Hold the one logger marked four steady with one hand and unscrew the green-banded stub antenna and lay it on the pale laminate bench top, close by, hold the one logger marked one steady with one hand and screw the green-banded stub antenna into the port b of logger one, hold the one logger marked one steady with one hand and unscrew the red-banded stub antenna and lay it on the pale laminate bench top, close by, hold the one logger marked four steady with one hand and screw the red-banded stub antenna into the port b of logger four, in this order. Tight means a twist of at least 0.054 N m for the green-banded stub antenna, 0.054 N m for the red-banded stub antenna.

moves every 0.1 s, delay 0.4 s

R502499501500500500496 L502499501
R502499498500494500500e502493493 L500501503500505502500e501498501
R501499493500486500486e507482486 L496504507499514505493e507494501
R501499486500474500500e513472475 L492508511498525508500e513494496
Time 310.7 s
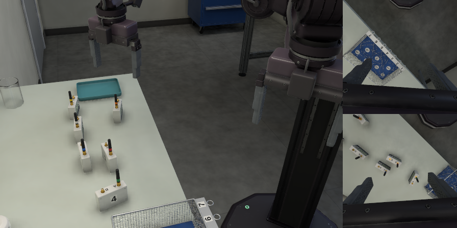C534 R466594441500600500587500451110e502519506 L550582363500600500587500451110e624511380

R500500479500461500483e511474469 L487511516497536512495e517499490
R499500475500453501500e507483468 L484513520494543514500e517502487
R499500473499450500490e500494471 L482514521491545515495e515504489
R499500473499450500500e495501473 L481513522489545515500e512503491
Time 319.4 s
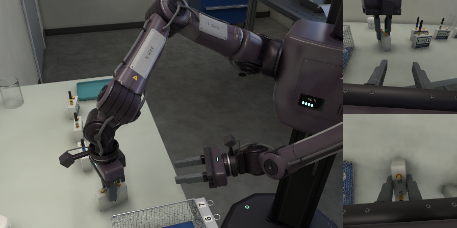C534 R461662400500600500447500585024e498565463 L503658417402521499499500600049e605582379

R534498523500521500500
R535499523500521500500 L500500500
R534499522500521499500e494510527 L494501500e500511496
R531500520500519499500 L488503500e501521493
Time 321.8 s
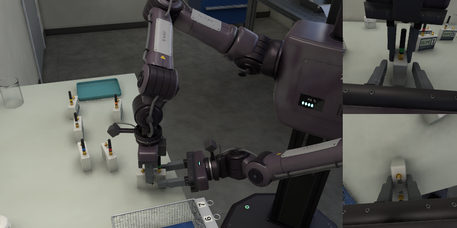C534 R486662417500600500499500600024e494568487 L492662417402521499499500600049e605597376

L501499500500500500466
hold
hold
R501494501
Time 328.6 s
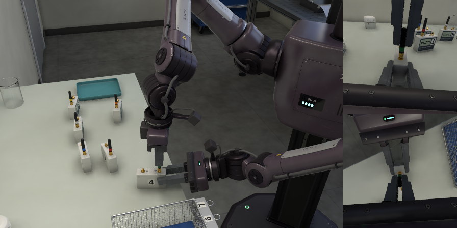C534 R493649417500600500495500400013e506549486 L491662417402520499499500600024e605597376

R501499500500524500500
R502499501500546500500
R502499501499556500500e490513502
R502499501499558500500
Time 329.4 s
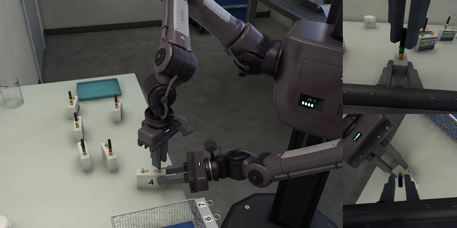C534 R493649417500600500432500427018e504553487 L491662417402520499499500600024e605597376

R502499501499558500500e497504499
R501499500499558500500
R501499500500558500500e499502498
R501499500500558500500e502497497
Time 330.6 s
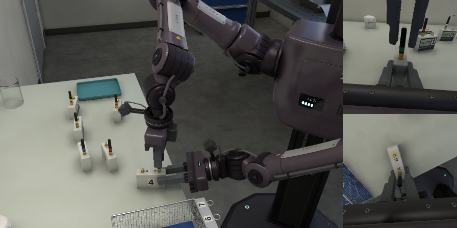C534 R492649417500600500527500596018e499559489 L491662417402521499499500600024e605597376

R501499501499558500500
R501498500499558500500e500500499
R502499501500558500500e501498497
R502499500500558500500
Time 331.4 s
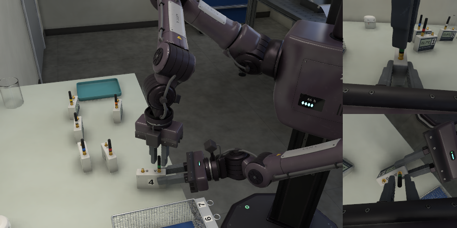C534 R493649417499600500583500444018e499559489 L491662417402521499499500600024e605597376

hold
hold
hold
hold
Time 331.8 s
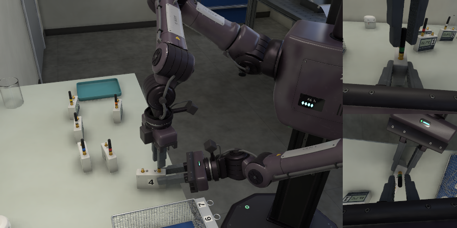C534 R492649417500600500545501410018e498561489 L491662417402521499499500600024e605597376

hold
R502499501500475500500
R502499501500450500500
R502499501500443500500
R501499500500442500500
R501499500500441500500
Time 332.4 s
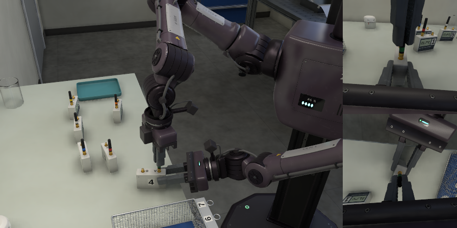C534 R492649417500600500544500410007e498561489 L491662417402520499499500600024e605597376

R501499501501441501500
R502499501500442501500
R502499501500442500500
R501499501501441500500
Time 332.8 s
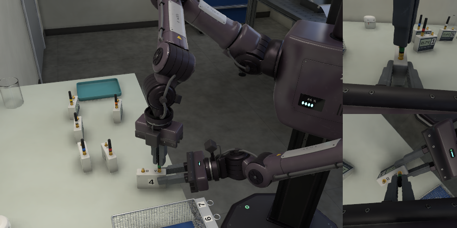C534 R493649417500600500598500482007e501556488 L491662417402521499499500600024e605597376

R501499501501441501500e502497495
R501499500500442501500
R501499501500442500500e499501497
R501499501501441501500e499501497
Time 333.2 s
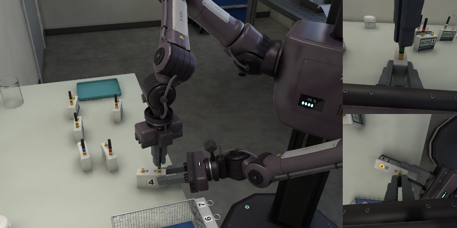C534 R493649417500600499582500557007e503553488 L491662417402520499499500600024e605597376

R501499501500441501500e499501496
R502499501500442500500e500499497
R501499501500442500500e499501497
R501499501500441501500e500501497
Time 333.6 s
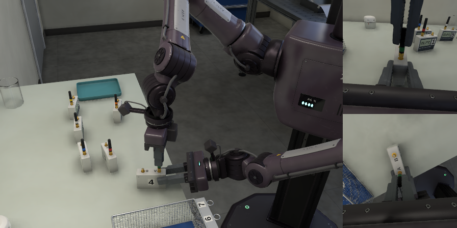C534 R493649417500600500495500600007e504552487 L491662417402520499499500600024e605598376

R501499500500441501500e499501497
R501499500501442500500e499501497
R501499501501442500500e499502497
R502499501500441501500e500500498
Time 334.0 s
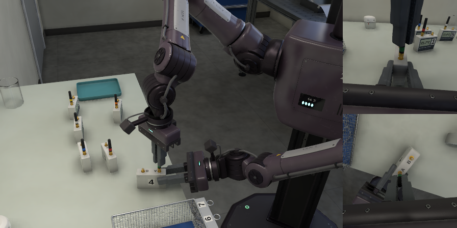C534 R493649417500600500426500567008e504552487 L491662417402520499499500600024e605597376

R502499501500441500500e501498498
R501499501500442500500e500500497
R501499500500442500500
R501499500501441500500e506492494
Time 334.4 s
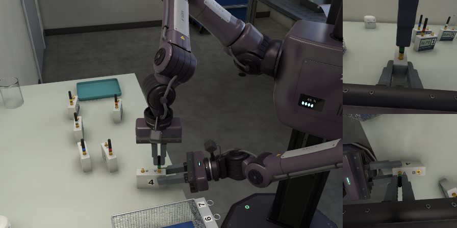C534 R493649417500600500404500473008e504552487 L491662417402520499499499600024e605597376

R502499500500445501515
R502499501500466500511
hold
hold
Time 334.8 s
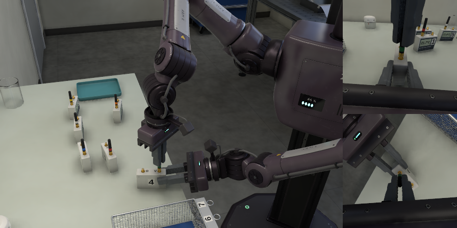C534 R492649417500600500461500408008e506550486 L491662417402520499499500600024e605597376

hold
R501499500500500501500
R501499500500504501500
R501499500500525500500
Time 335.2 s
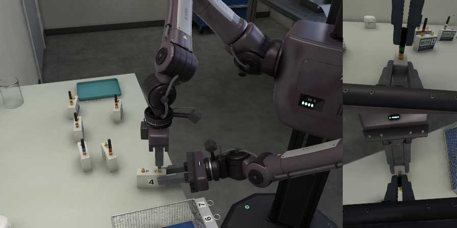C534 R493649417500600500502500400019e507548486 L491662417402521499499500600024e605597376

R501499501499547500500
R501499501499557500500
R502499501500558500500
R501499500500558500500
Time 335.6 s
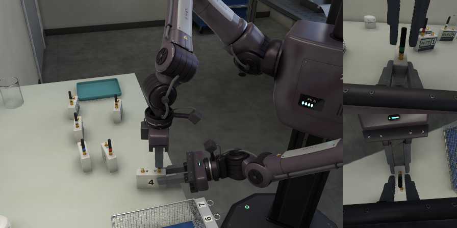C534 R493649417499600500499500400019e507548486 L491662417402521499499500600024e605597376

R501499500500559500500e490513500
R502499501500559500500
R502499501500558501500
R501499500499558501500
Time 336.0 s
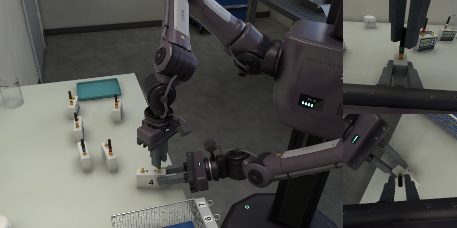C534 R493649417500600500428500431019e504552487 L491662417402521499499500600024e605597376

R501499500499559500500e498503499
R501499500500559500500
R501499500500558500500
R502499501499558500500e500500498
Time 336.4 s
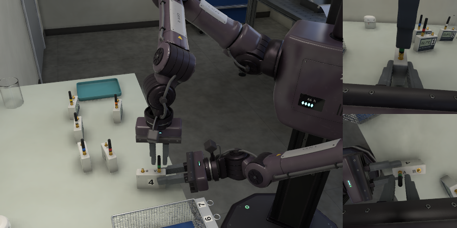C534 R493649417500600501401499513019e500557488 L491662417402520499499500600024e605597376

R501499501500558500500
R502499500500558500500e500500497
R501500500500559500500e501499498
R501499501500559501500
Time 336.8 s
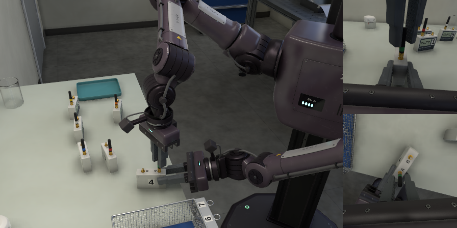C534 R493649417500600500449500586019e499559488 L491662417402521499499500600024e605597376

R501498500500558501500e500499498
R502499501500558500500
R501499501499559500500e499501499
R501499501499559500500e502497498
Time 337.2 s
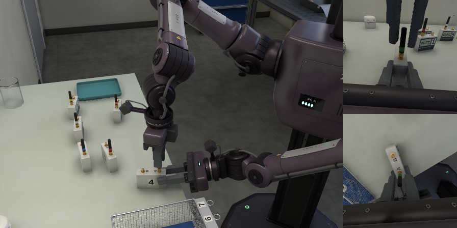C534 R493649417500600500535500594019e500558489 L491662417402520499499500600024e605598376

R501499501500558500500
R502499500500558500500e500499497
R501499500499559500500
R501499500499558500500
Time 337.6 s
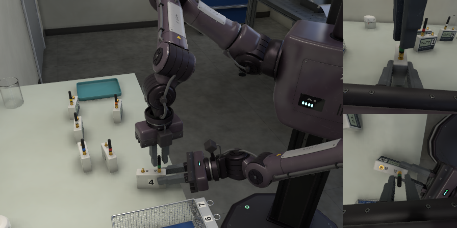C534 R492649417499600500598501520019e500558489 L491662417402521499499500600024e605597376

R501499501500554500482
R502499501500534500500
R502499500500512500500
hold
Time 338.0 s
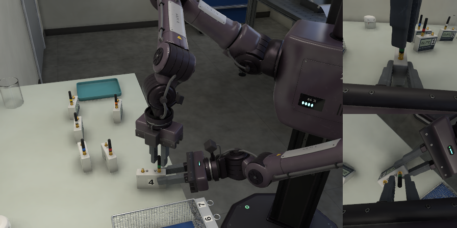C534 R493649417499600500577500436019e499560489 L491662417402521499499499600024e605597376

hold
hold
hold
hold
